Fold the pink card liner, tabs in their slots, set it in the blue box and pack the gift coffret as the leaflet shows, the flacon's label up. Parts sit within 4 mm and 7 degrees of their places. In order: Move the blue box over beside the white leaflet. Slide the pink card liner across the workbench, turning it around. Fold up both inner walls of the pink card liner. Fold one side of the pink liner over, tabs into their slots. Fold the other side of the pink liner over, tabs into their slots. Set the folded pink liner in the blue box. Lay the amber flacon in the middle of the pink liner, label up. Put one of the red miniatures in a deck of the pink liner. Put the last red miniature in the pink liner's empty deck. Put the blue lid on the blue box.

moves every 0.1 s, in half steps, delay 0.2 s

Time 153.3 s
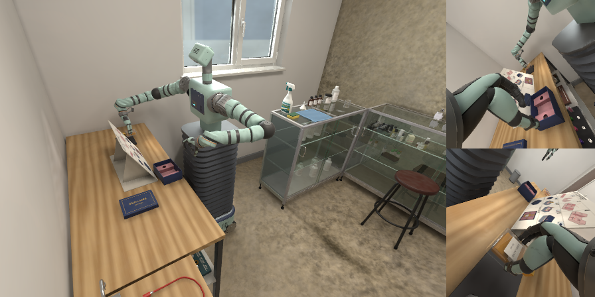C531 R333691615500600500553500415051t513508605i518571605m503571605e374637678 L461658502473594521574534442033t512500604i516473585m501436603e558619496

R525494503
R550492506
R574490507501498498500
R591490504
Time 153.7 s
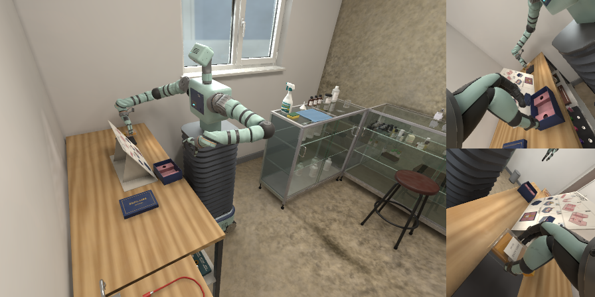C531 R337691615500600500553500415051t513508605i518571605m503571605e376637683 L461658502473594521574534442033t512500604i516473585m501436603e558619497

R596492495498498499500
R596492484498496499500
R589492467499496497500
R581494448t499516498
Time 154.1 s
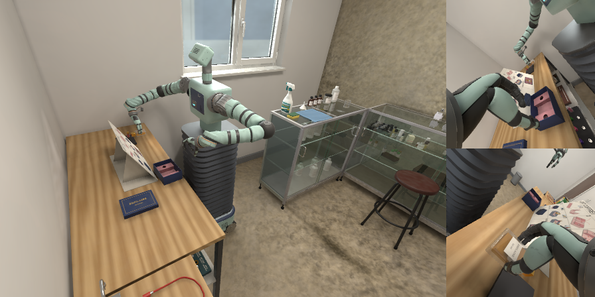C531 R356690615500600500554500416051t513508605i518571605m503571605e381635693 L461657503473594521574534442033t512500604i516473585m501436603e558619496

R569496431499498497500
R559494424
R556494420
R554496420498498499500
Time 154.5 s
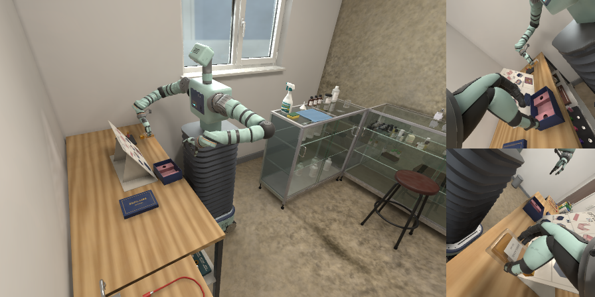C531 R373689602501600500556500417051t512508604i518571605m503571605e379640686 L461658502473594521574534442033t512500604i516473585m501436603e558619496

R554496420
R554496420498498499500
R554496420
R553496421t502517499
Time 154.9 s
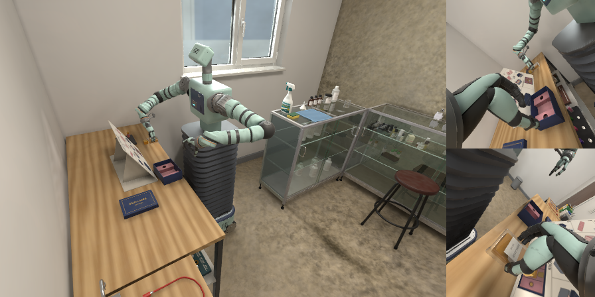C531 R385689583501600500557499418051t512508604i518571605m503571605e376646671 L461658502473594521574534442033t512500604i516473585m501436603e558619496

R553496421498498499500
R553494421
R552496421
R552496421498498499500e517518415
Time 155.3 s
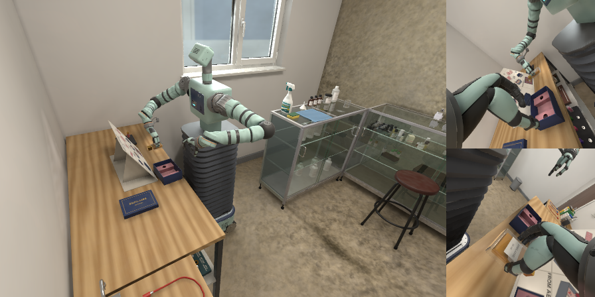C531 R397689565502600500558499418051t512508605i518571605m503571605e375650652 L461658502473594521574534442033t512500604i516473585m501436603e558619496

R553496421
R553496421
R551496422
R551496422498498499500
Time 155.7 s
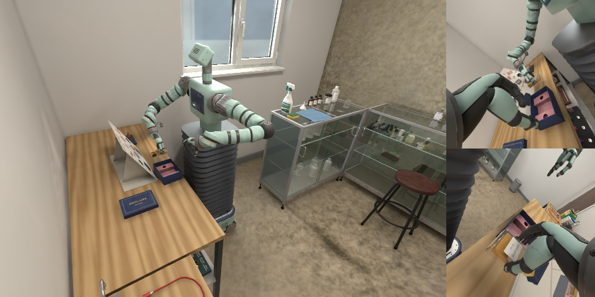C531 R409689546502600500559499419051t513508605i518571605m503571605e379652633 L461658502473594521574534442033t512500604i516473585m501436603e558619497

R550496424
R548496428
R539496443497500501500
R525496461
